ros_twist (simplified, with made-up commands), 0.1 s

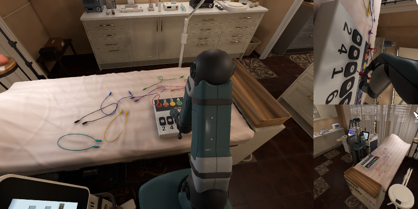R 503 -103 93, 41 -61 -68, 83 56 0, 0, tips 18 34 107, 19 54 109, 7 45 63. Base. Head -12 49. Camera 17 156 798, 64 -14 -75, -21 -98 0

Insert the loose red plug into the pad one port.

twist: {linear: {x: 0.018, y: 0.000, z: -0.034}, angular: {x: -0.09, y: -0.09, z: 0.07}}
gripper: {position: 0.000}
thumb: {thumb_x: 0.000, thumb_y: 0.000, thumb_z: 0.000}
index: {index_x: 0.000, index_y: 0.000, index_z: 0.000}
middle: {middle_x: 0.000, middle_y: 0.000, middle_z: 0.000}
cmd_vel: {linear: {x: 0.000, y: 0.000}, angular: {z: 0.00}}
head: {pan: 0.00, tilt: 0.00}
